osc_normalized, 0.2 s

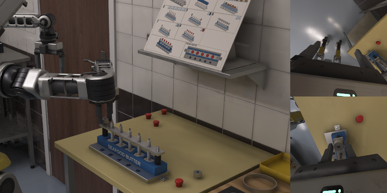R 289 -379 116, 0 0 -100, 93 -38 0, 37. L 401 -48 248, 0 0 -100, 0 -100 0, 110. Base. Camera -1106 -1205 757, 86 40 -32, 43 -90 0

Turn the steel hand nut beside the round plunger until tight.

[0.000, 0.000, 0.000, -0.001, 0.000, 0.649, 0.34, 0.000, 0.000, 0.000, 0.000, 0.000, 0.000, -1.00, 0.000, 0.000, 0.000]
